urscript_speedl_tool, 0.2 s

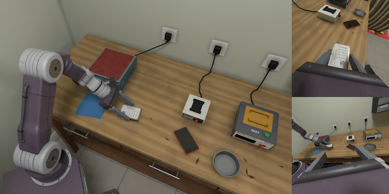R 15 622 82, 17 33 93, 98 4 -19, 110. L -89 821 515, 66 73 -18, -26 0 -96, 69. Camera 888, -1 81 59, 100 1 0

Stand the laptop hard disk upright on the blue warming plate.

speedl(in_tool([0.000, 0.000, 0.001, 0.00, 0.00, 0.00]), a=5) # right
rq_move(0) # right
speedl(in_tool([0.044, -0.021, -0.066, 0.10, -0.06, 0.10]), a=5) # left
rq_move(118) # left
